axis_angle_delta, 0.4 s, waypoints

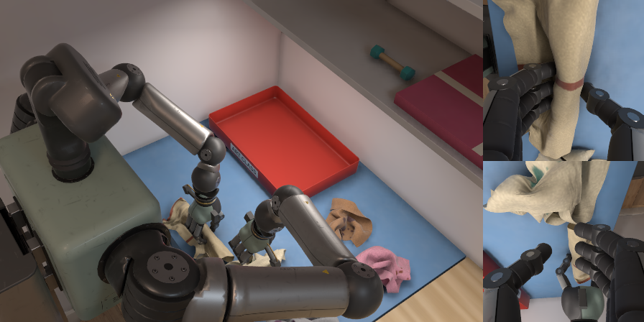R 429 1 122, 0 34 -94, -100 3 2, 26, tips 0 -23 145, 23 21 147, 0 21 146, -23 21 147. L 400 177 21, -6 1 -100, 100 1 -6, 24, tips 0 27 145, 23 -15 147, 0 -15 147, -23 -18 147. Base. Camera -90 -664 1349, 41 55 -73, 81 -59 1

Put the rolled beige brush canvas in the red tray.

right position: 0.0 0.0 0.0; gripper: 2.6; thumb: 0.0 -0.1 0.0; index: 0.0 0.0 0.0; middle: 0.0 0.0 0.0; ring: 0.0 0.0 -0.1
left position: 0.1 0.0 1.2; rotation: 0.55 0.83 -0.14 0.2; gripper: 0.9; thumb: 0.0 -1.7 -0.5; index: 0.0 0.9 -0.3; middle: 0.0 1.0 -0.4; ring: 0.0 0.8 -0.3
base: 0.0 0.0 0.0
